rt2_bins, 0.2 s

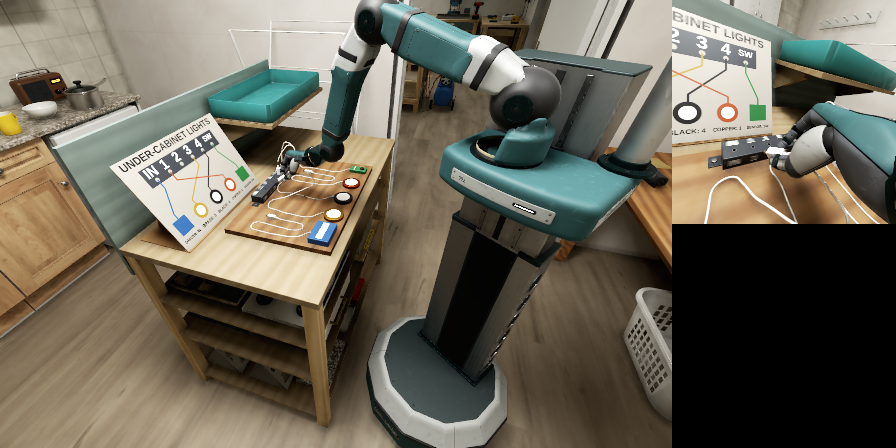R 279 -605 100, 45 -31 -84, -18 -95 25, 2, tips 16 35 124, 16 60 125, 6 44 63. Base. Camera 696 269 644, -46 -63 -62, -80 60 -2

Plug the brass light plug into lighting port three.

0 127 123 132 128 153 143 254 128 128 128 128 128 128 128 128 128 128 128 128
